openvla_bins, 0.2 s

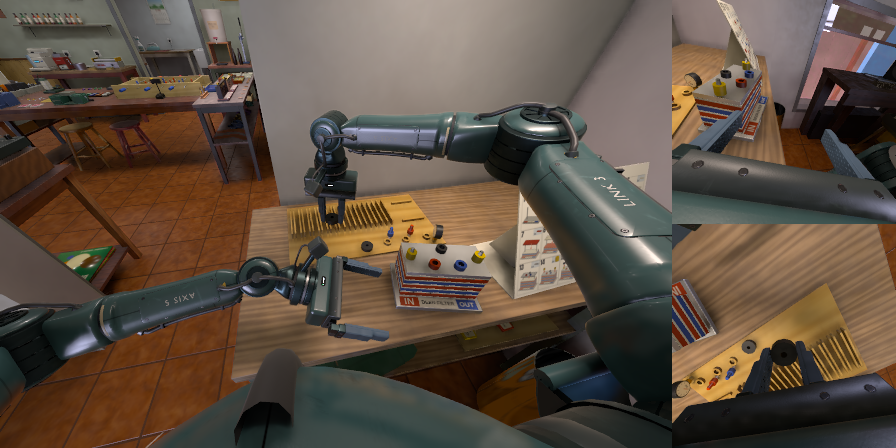R -10 -18 557, 0 75 67, -99 -10 12, 33. L 74 137 404, 95 25 16, -6 69 -73, 110. Base. Camera 504, 0 -74 -67

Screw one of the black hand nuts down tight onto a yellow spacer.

131 128 126 128 89 93 53 129 127 131 128 128 128 255 128 128 128
